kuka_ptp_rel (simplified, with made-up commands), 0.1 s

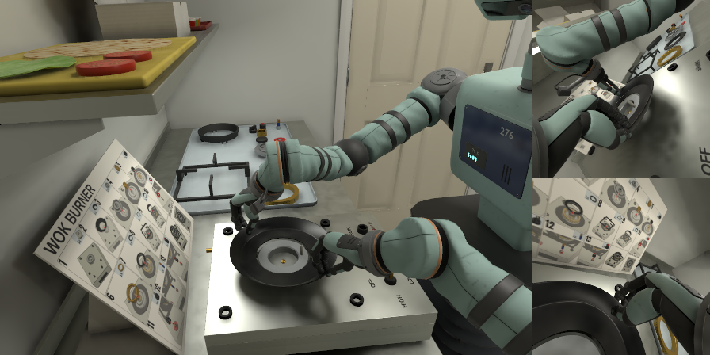R joints 74 -1 -27 62 57 -148 140, 596 -5 116, -2 1 -100, 71 -71 -2, 0, tips 12 35 102, 21 46 104, 4 46 104. L joints 39 64 -34 129 67 -56 39, 461 132 117, 24 -24 -94, -67 66 -34, 0, tips 13 -34 103, 19 -43 104, 6 -45 104. Torso joints 242. Base. Camera 588 563 537, -6 -88 -47, -100 9 -4

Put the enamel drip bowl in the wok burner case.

R: PTP_REL {A1 -0.16, A2 0.14, A3 -0.41, A4 -0.14, A5 -0.26, A6 0.74, A7 -0.26}
L: PTP_REL {A1 -0.31, A2 -0.12, A3 -0.08, A4 -0.14, A5 -0.32, A6 0.28, A7 -0.27}
